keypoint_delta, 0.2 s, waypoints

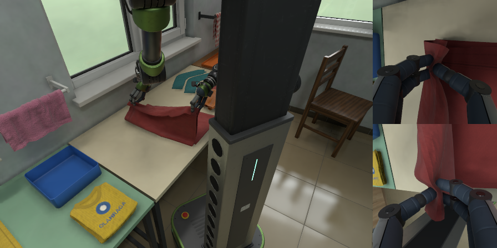R 17 647 926, -48 83 -29, 49 53 69, 0, tips 0 -5 141, 12 10 145, -12 10 145. L -325 719 1119, -52 79 -33, 47 58 67, 0, tips 0 5 141, 12 -10 145, -12 -9 145. Base. Camera 979, -2 62 78, 100 3 0

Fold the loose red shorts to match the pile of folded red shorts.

R496500493500499500500499500t500516492i500484493m500484493 L496500493500500500500500500t500484491i500517492m500516493 B503495499
